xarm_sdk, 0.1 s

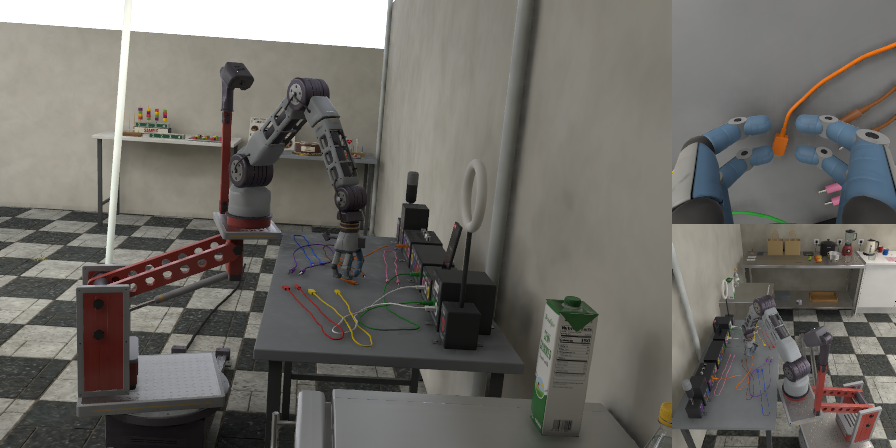R 521 -508 814, 2 -2 -100, 68 74 0, 24, tips 18 -20 130, 18 19 130, -18 19 130, -18 -20 130. Base. Camera -95 -2401 1420, 28 94 -21, 96 -27 7
arm.set_servo_cartesian([521.2, -508.3, 813.9, 179.9, 1.6, 137.5])
arm.set_gripper_position(159)
arm.move_thumb(18.4, -20.1, 130.3)
arm.move_index(18.4, 19.5, 129.8)
arm.move_middle(-18.4, 19.2, 130.0)
arm.move_ring(-18.4, -19.5, 130.1)
base.move(0.0, 0.0, 0.0)

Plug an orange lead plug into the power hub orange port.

arm.set_servo_cartesian([521.2, -508.4, 805.9, 179.9, 1.6, 126.0])
arm.set_gripper_position(164)
arm.move_thumb(18.4, -20.3, 130.4)
arm.move_index(18.4, 20.2, 130.0)
arm.move_middle(-18.4, 19.9, 130.2)
arm.move_ring(-18.4, -20.6, 130.1)
base.move(-0.1, -0.1, 0.0)
